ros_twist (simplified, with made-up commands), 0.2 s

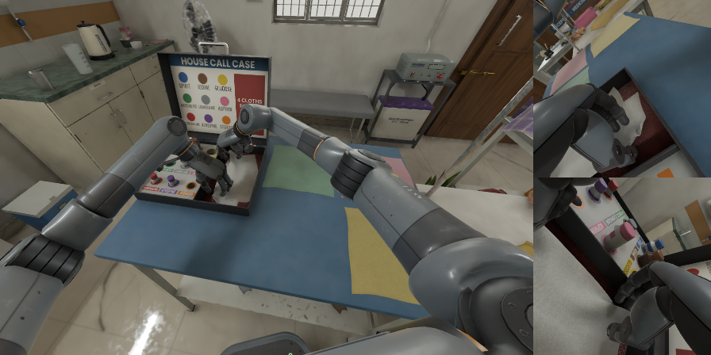R 734 -4 36, 25 -10 -96, 36 93 0, 31, tips 17 23 124, 26 70 125, 6 70 124, -13 41 66. L 570 62 34, -1 1 -100, 36 93 0, 32, tips 17 -22 124, 26 -71 124, 6 -71 124, -13 -40 67. Base. Head -11 46. Camera 128 -18 521, 68 -14 -72, -20 -98 0

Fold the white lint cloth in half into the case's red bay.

right_twist: {linear: {x: -0.004, y: -0.018, z: 0.043}, angular: {x: 0.00, y: 0.00, z: 0.00}}
right_gripper: {position: 0.037}
right_thumb: {thumb_x: 0.000, thumb_y: 0.000, thumb_z: 0.000}
right_index: {index_x: 0.000, index_y: 0.000, index_z: 0.000}
right_middle: {middle_x: 0.000, middle_y: 0.000, middle_z: 0.000}
right_ring: {ring_x: 0.000, ring_y: 0.000, ring_z: 0.000}
left_twist: {linear: {x: -0.003, y: -0.004, z: 0.047}, angular: {x: 0.00, y: 0.00, z: 0.00}}
left_gripper: {position: 0.032}
left_thumb: {thumb_x: 0.000, thumb_y: 0.000, thumb_z: 0.000}
left_index: {index_x: 0.000, index_y: 0.000, index_z: 0.000}
left_middle: {middle_x: 0.000, middle_y: 0.000, middle_z: 0.000}
left_ring: {ring_x: 0.000, ring_y: 0.000, ring_z: 0.000}
cmd_vel: {linear: {x: 0.000, y: 0.000}, angular: {z: 0.00}}
head: {pan: 0.00, tilt: 0.00}
